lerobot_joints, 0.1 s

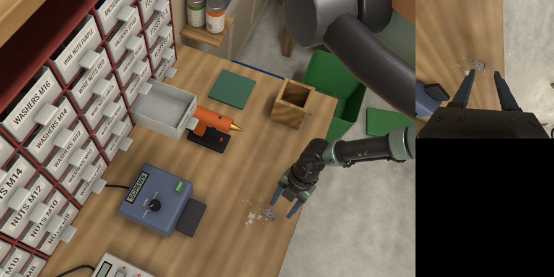R joints 132 69 -137 75 -83 39 93, 74 -333 68, 21 13 -97, -49 87 1, 44. Torso joints 943. Camera 374 -124 1025, -17 -44 -88, -94 35 0
{"j1.pos": 131.8, "j2.pos": 68.6, "j3.pos": -136.6, "j4.pos": 74.9, "j5.pos": -83.4, "j6.pos": 39.0, "j7.pos": 93.5, "grip.pos": 56, "t1.pos": 942.7}

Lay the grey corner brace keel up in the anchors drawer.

{"j1.pos": 132.4, "j2.pos": 61.6, "j3.pos": -132.9, "j4.pos": 68.9, "j5.pos": -87.6, "j6.pos": 40.7, "j7.pos": 91.1, "grip.pos": 56, "t1.pos": 943.3}
